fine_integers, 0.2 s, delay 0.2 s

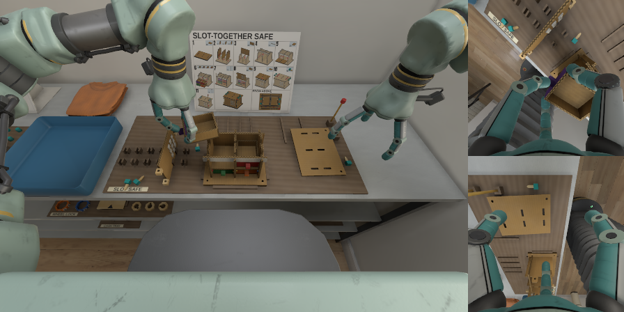R 422 -335 198, 0 0 -100, -86 50 0, 134, tips 0 -75 147, 65 37 147, -65 37 147. L 428 144 218, -4 16 -99, 97 -25 -8, 44, tips 0 46 147, 1 0 144, -38 -23 146. Base. Head 0 54. Camera 99 -2 560, 58 0 -82, 0 -100 0
42244,-33533,19772,-15641,27242,-14,13351,0,-7508,14655,6453,3746,14720,-6461,3723,14702,42769,14395,21819,-23638,-18260,-953,4416,0,4555,14660,60,3,14354,-3775,-2279,14610,0,0,0,-8,9510

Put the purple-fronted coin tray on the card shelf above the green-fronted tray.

42244,-33515,19783,-15639,27239,-12,13399,0,-7568,14627,6479,3771,14711,-6497,3733,14692,33737,7788,21844,-14597,-25510,76,2950,0,3606,14543,22,1,14365,-2843,-1084,14323,5,-6,-4,-12,9509
